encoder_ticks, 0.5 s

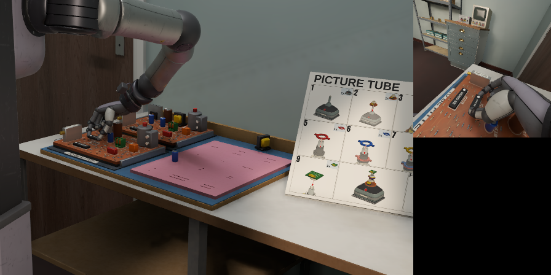R joints 79 32 61 74 -25 -46 -55, 436 -4 55, -53 23 -82, 39 92 0, 17, tips 13 19 105, 13 60 105, 5 37 58, -9 35 51. Torso joints 813. Base. Camera -1056 -800 550, 91 30 -28, 32 -95 3
2946,2408,2742,2894,1762,1527,1426,17,13,19,105,13,60,105,5,37,58,-9,35,51,813,0,0,2048

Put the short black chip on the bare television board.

2935,2397,2745,2874,1766,1516,1418,2,13,25,104,13,54,104,5,37,58,-9,35,50,813,0,0,2048
